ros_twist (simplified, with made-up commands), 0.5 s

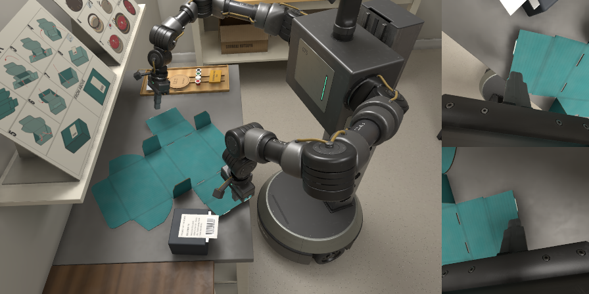R 648 -313 72, 29 18 -94, 26 -96 -11, 0. L 497 226 72, 3 -11 -99, 26 -96 11, 0. Base. Camera 677 764 943, -17 -65 -74, -95 32 -6

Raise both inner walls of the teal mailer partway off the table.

right_twist: {linear: {x: 0.004, y: -0.015, z: -0.092}, angular: {x: -0.03, y: -0.01, z: 0.01}}
right_gripper: {position: 0.000}
left_twist: {linear: {x: -0.004, y: 0.015, z: -0.092}, angular: {x: 0.04, y: 0.01, z: -0.01}}
left_gripper: {position: 0.000}
cmd_vel: {linear: {x: 0.000, y: 0.000}, angular: {z: 0.000}}
